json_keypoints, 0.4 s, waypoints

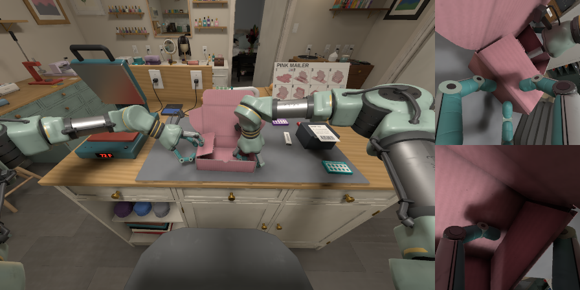R 517 -127 874, 11 -17 -98, -6 -98 16, 35, tips 0 -21 128, 24 14 133, -24 15 133. L 519 82 930, 9 -79 -60, -17 -61 78, 41, tips 0 29 132, 24 -14 132, -24 -14 133. Base. Head 1 41. Camera 107 2 1310, 75 1 -66, 2 -100 0
{"right": {"points": [504.0, -106.8, 992.0, 518.4, -100.0, 869.9, 514.9, -154.5, 879.0], "thumb": [0.0, -21.1, 128.2], "index": [23.8, 14.5, 132.5], "middle": [-24.0, 14.7, 132.8]}, "left": {"points": [508.1, 177.2, 1002.1, 513.6, 63.4, 953.7, 524.1, 100.6, 906.1], "thumb": [0.0, 29.3, 132.0], "index": [24.3, -14.4, 132.4], "middle": [-24.5, -14.4, 132.6]}, "base": [0.0, 0.0, 0.000], "head": [0.018, 0.714]}

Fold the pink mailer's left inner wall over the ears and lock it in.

{"right": {"points": [504.8, -104.9, 985.5, 518.7, -98.8, 862.9, 515.0, -156.3, 873.6], "thumb": [0.0, -27.6, 132.9], "index": [23.6, 13.5, 132.2], "middle": [-24.0, 13.3, 132.5]}, "left": {"points": [507.2, 175.5, 1000.8, 512.9, 61.6, 951.9, 523.8, 100.3, 903.5], "thumb": [0.0, 30.9, 134.8], "index": [24.6, -14.7, 132.6], "middle": [-24.9, -14.7, 132.5]}}
